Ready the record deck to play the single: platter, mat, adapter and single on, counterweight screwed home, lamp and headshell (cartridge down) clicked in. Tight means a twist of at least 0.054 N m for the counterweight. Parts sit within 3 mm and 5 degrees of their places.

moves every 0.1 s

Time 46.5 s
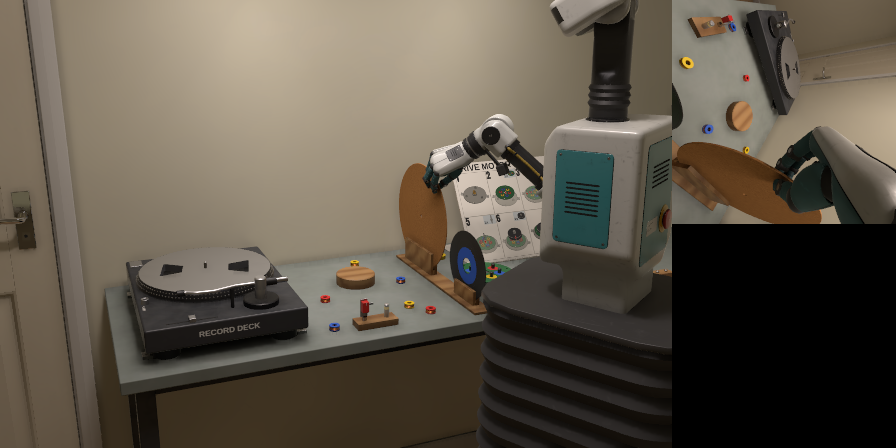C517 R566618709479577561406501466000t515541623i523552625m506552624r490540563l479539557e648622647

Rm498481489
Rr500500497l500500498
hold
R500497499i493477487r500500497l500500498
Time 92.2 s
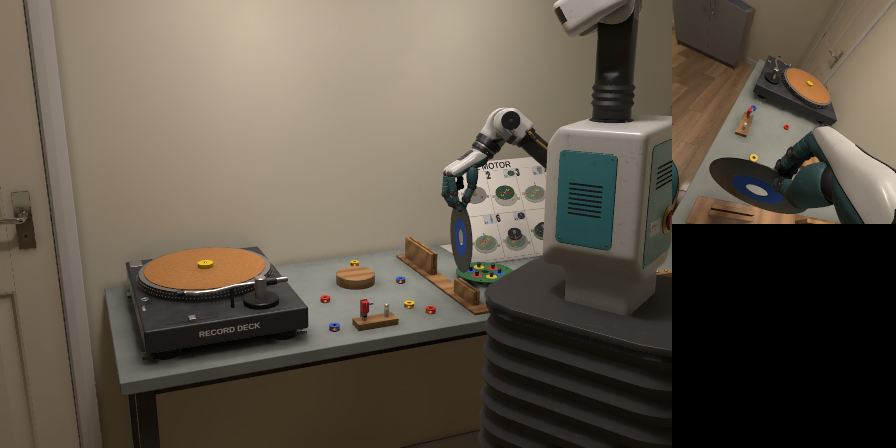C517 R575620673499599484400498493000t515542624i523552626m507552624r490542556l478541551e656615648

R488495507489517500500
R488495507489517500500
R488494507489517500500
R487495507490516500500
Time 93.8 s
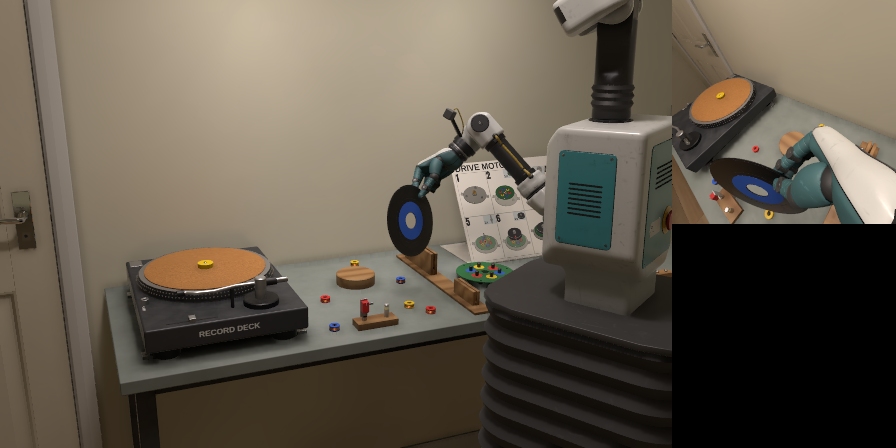C517 R551616684460568439435526571000t515542624i523552626m507552624r490543556l478541551e633621646

R486500505487515499500
R485500505487515500500
R485501504487515500500
R485501504487514500500
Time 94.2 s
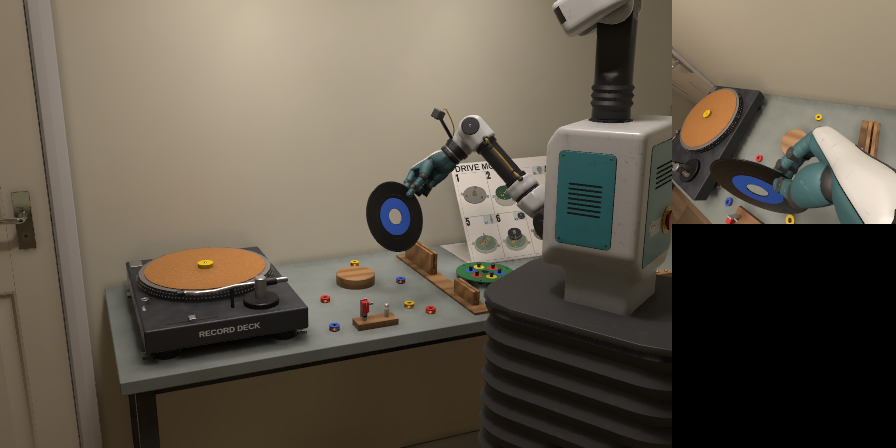C517 R545616687447556436451541577000t515542624i523552626m507552624r490543556l478541551e627622645

R485502504487514499500
R485503504487515499500
R485504504486515499500
R485504503486514499500
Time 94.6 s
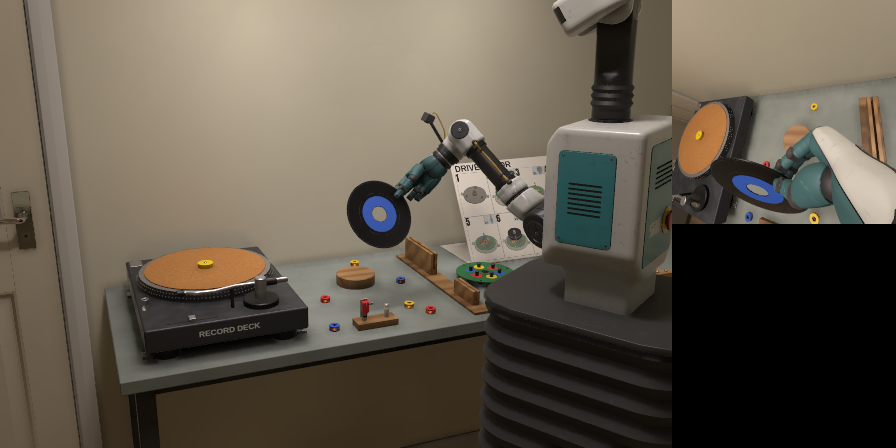C517 R538618690434544439468557576000t515542624i523552626m507552624r490543556l478541551e621623643

R485504503486514499500
R484504502487514499500i495479489m498484491
R484505502487514499500
R484506501486514498500
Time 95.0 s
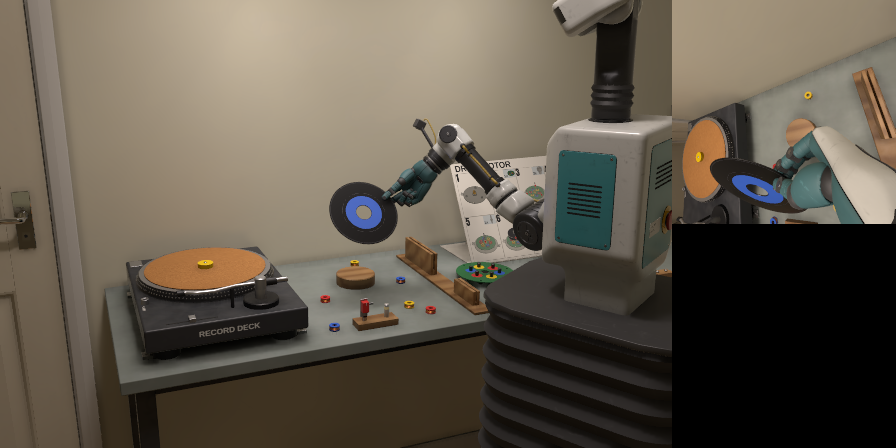C517 R531620692423534446484572568000t515542624i523552626m507552624r490543556l478541551e615623640

R485506501486514498500
R485506500487514499500
R487506500489512499500
R489505499491509499500
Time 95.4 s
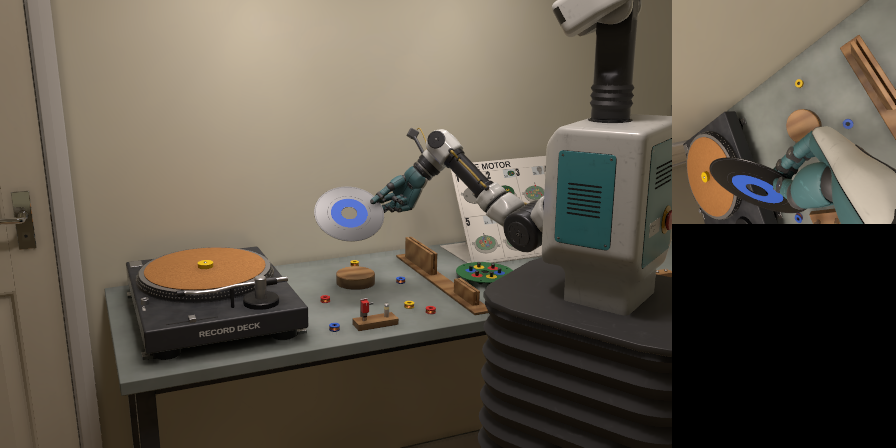C517 R524623693414526456497584555000t515542624i523552626m507552624r490543556l478541551e609623638

R493503499494506499500
R496500498496504499500
hold
R500498499
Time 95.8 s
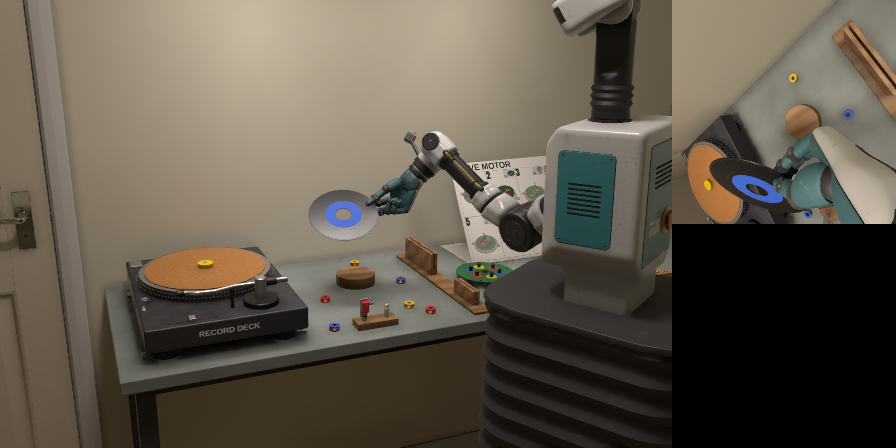C517 R522624693412524460502587549000t515542624i523552626m507552624r490543556l478541551e607622637

hold
hold
R500498498
hold
hold
hold
R501498498
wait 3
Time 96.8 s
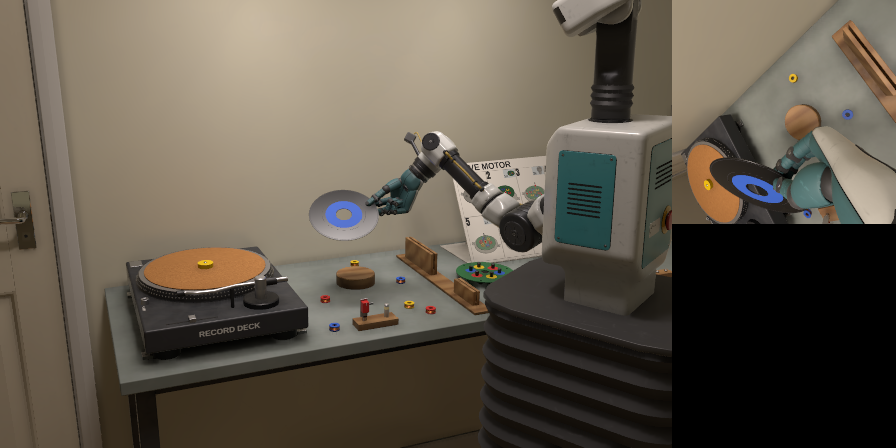C517 R522624693412524460502587549000t515542624i523552626m507552624r490543556l478541551e607623637

B502502500
B508507500
R498498498 B517514500
R495499498500500500500 B525521501
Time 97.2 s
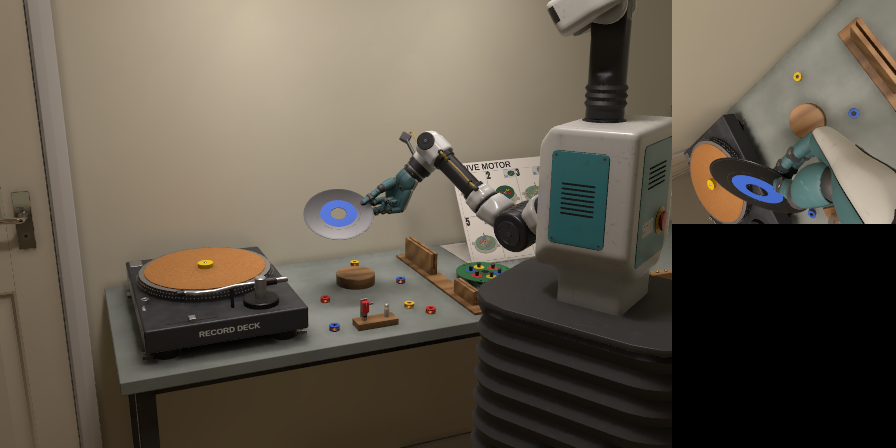C517 R517624693412524460501587549000t515542624i523552626m507552624r490543556l478541551e602622637

B533527501
B538531501
B541534502
B543536502
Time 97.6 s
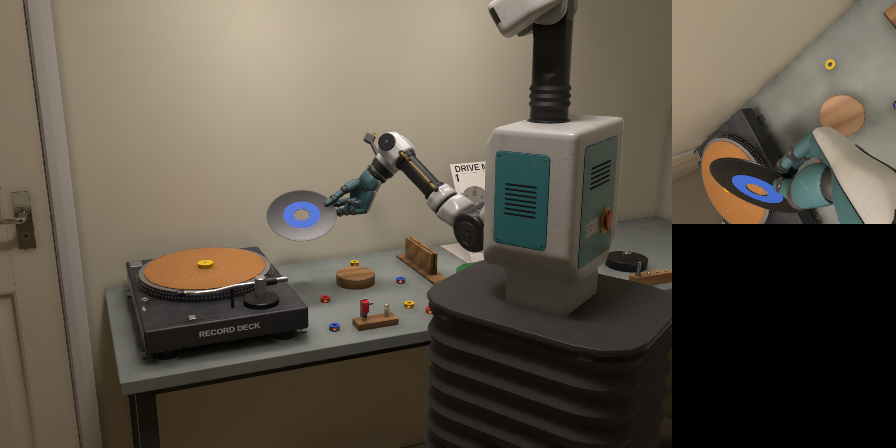C517 R492624693412524459501587549000t515542624i523552626m507552624r490543556l478541551e581622637

B543535501
B540532501
B536530501
B529525501
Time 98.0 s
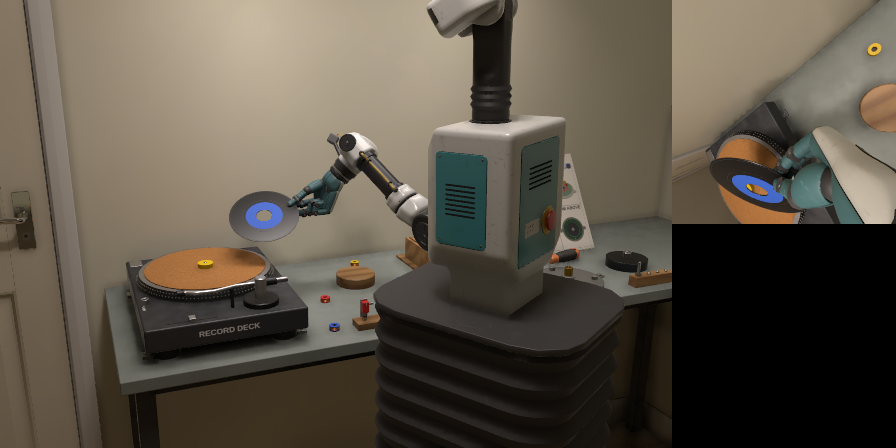C517 R470625693412524459501587549000t515542624i523552626m507552624r490543556l478541551e559623638

B522518501
B513511501
R504497499
hold
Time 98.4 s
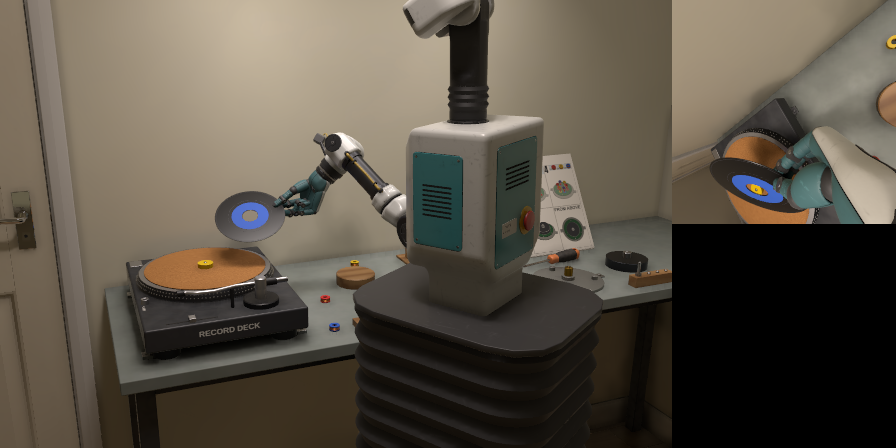C517 R464624693412524459501587549000t515542624i523552626m507552624r490543556l478541551e551623638

hold
hold
hold
hold
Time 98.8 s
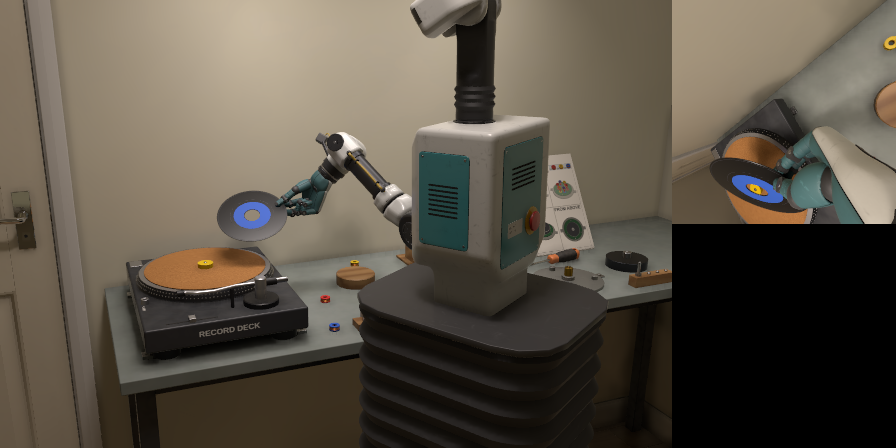C517 R464624693412524459501587549000t515542624i523552626m507552624r490543556l478541551e550623637

hold
hold
hold
Rt506540477i495480490
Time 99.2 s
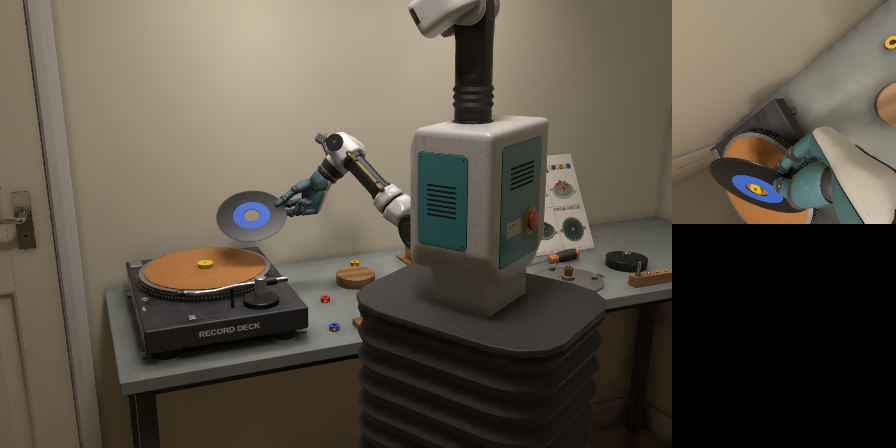C517 R464624693412524459501587549000t515542624i523552626m507552624r490543556l478541551e550623637

hold
R498497497499500500500
R495494494498501499500i494482491
R489494489495503498500
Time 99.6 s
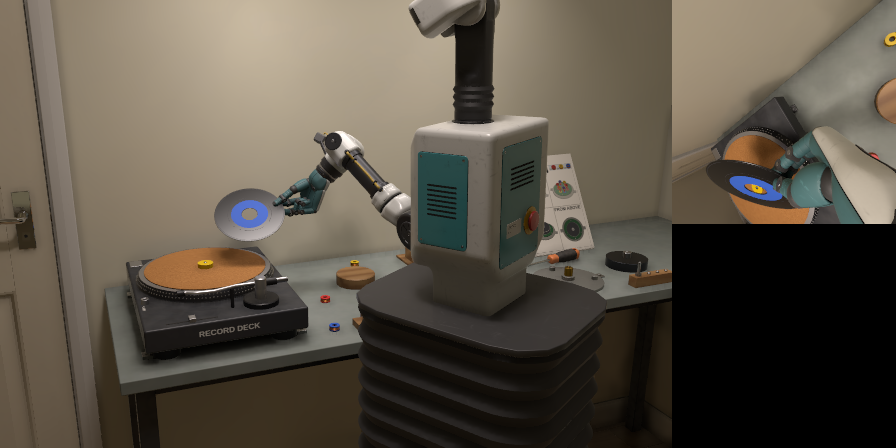C517 R463623692412524459502588547000t515542624i525551626m507553625r490543556l478541551e549622637

R482497484492504497500
R475504479489505495500i494484493m498482490
R469510474486507494500
R466519472484507493500i494482492
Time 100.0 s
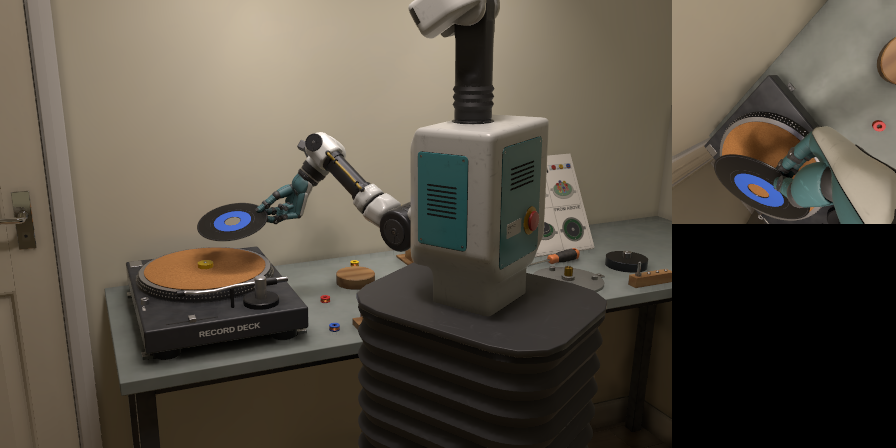C517 R452627683410523463512595529000t514543624i520554627m506553625r490543556l478541551e539620632

R466527471484507493500t506538477i496474486m499483490
R471529475486507494500
R475527478488506495500i494477488
R483519484492504496500i494481491
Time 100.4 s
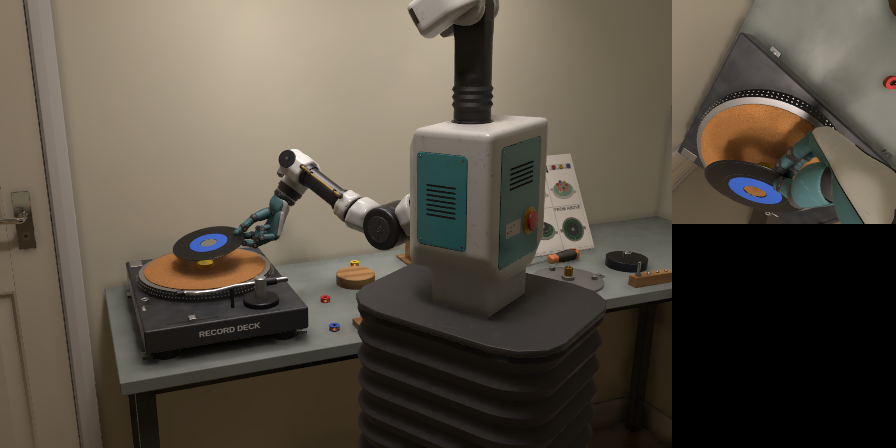C517 R439639674409524466522597509000t514542624i524551626m505553625r490543556l478541551e530618626

R489512489495503498500
R495505494498502499500i494482491
R498501497i493483492
R500499498500500500500
